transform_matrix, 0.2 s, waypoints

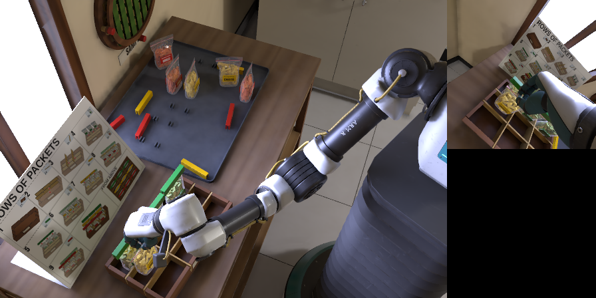R 581 -426 978, 2 -2 -100, 49 -87 2, 0, tips 17 46 122, 21 59 123, 3 55 121, -10 40 66, -21 39 59. Base. Camera 779 41 2044, -41 -41 -82, -71 70 0
matrix: 0.871 0.490 0.015 0.581 0.491 -0.871 -0.017 -0.426 0.005 0.022 -1.000 0.978; gripper: 0.000; thumb: 0.017 0.046 0.122; index: 0.021 0.059 0.123; middle: 0.003 0.055 0.121; ring: -0.010 0.040 0.066; little: -0.021 0.039 0.059
base: 0.000 0.000 0.000

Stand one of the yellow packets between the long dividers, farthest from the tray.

matrix: 0.871 0.490 0.016 0.580 0.491 -0.871 -0.017 -0.426 0.005 0.023 -1.000 0.956; thumb: 0.018 0.064 0.113; index: 0.020 0.050 0.120; middle: 0.004 0.050 0.119
